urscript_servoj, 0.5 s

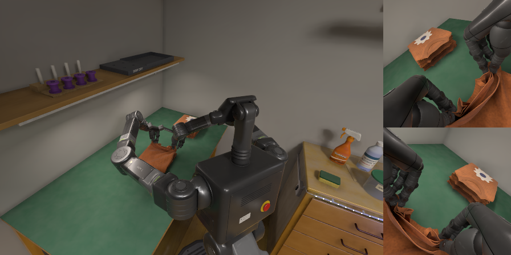R joints 108 11 -103 96 -119 91 -53, 547 4 57, 11 14 -98, 80 -60 1, 0, tips 13 41 125, 22 51 126, 5 54 125, -13 47 121, -28 49 110. L joints 89 21 -67 52 101 -75 -40, 638 85 57, -14 -6 -99, -37 93 0, 0, tips 14 -43 124, 23 -52 126, 8 -50 125, -12 -47 122, -28 -49 109. Torso joints 188. Base. Camera -283 439 776, 71 -47 -52, -51 -86 8
servoj([1.8877, 0.1867, -1.7982, 1.6761, -2.0698, 1.5874, -0.9166]) # right
rq_move(255) # right
set_thumb([0.013, 0.041, 0.125]) # right
set_index([0.022, 0.051, 0.126]) # right
set_middle([0.005, 0.054, 0.125]) # right
set_ring([-0.013, 0.047, 0.121]) # right
set_little([-0.028, 0.049, 0.110]) # right
servoj([1.5466, 0.3594, -1.1740, 0.9015, 1.7602, -1.3119, -0.6925]) # left
rq_move(255) # left
set_thumb([0.014, -0.043, 0.124]) # left
set_index([0.023, -0.052, 0.126]) # left
set_middle([0.008, -0.050, 0.125]) # left
set_ring([-0.012, -0.047, 0.122]) # left
set_little([-0.028, -0.049, 0.109]) # left
set_torso([0.188])
set_base([0.000, 0.000, 0.0000])

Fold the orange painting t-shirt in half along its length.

servoj([1.8770, 0.2089, -1.8037, 1.6762, -2.0791, 1.5640, -0.9257]) # right
rq_move(254) # right
set_thumb([0.021, 0.082, 0.101]) # right
set_index([0.018, 0.027, 0.114]) # right
set_middle([0.005, 0.044, 0.120]) # right
set_ring([-0.013, 0.047, 0.122]) # right
servoj([1.5533, 0.3167, -1.1787, 0.8342, 1.7559, -1.3213, -0.7229]) # left
set_thumb([0.021, -0.081, 0.101]) # left
set_index([0.018, -0.026, 0.113]) # left
set_middle([0.005, -0.039, 0.119]) # left
set_little([-0.028, -0.050, 0.109]) # left
set_base([0.000, 0.000, -0.0002])
